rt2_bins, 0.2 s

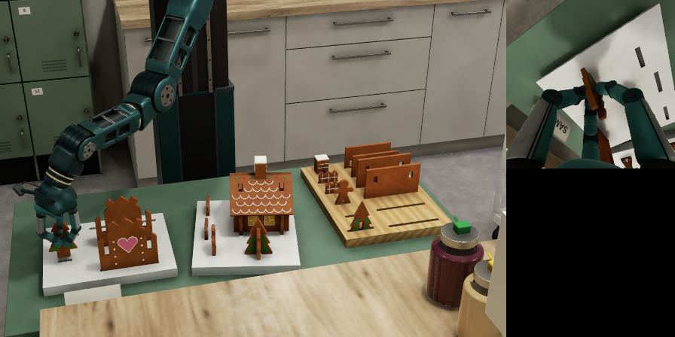R 403 -437 86, -9 0 -100, -43 90 4, 4, tips 0 -8 151, 14 8 153, -6 4 152. Base. Camera 1893 -441 1030, -84 26 -47, 30 95 -1

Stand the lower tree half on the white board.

0 131 128 125 128 128 128 255 128 128 128 128 128 128 128 128 128 128 128 128
